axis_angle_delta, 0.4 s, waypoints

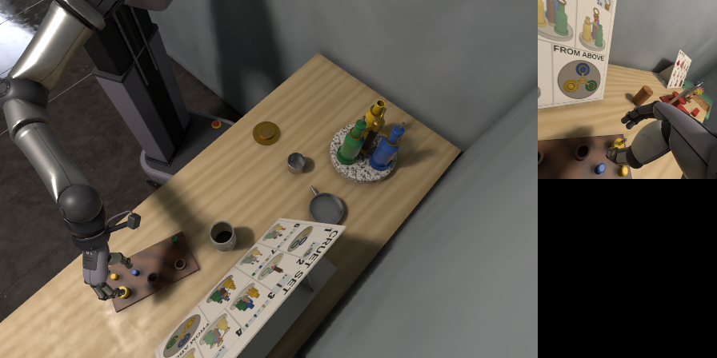R 286 -668 111, 25 3 -97, 9 -100 0, 41, tips 12 13 105, 20 66 105, 6 66 105, -8 34 55. Base. Camera 614 -680 873, -13 40 -91, 95 32 0

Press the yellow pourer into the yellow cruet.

position: -3.1 -2.8 -3.0; rotation: -0.05 0.07 -1.00 5.0; gripper: 4.1; thumb: 0.0 0.0 0.0; index: 0.0 -0.1 0.0; middle: 0.0 0.0 0.0; ring: 0.0 0.0 0.0
base: 0.0 0.0 0.0
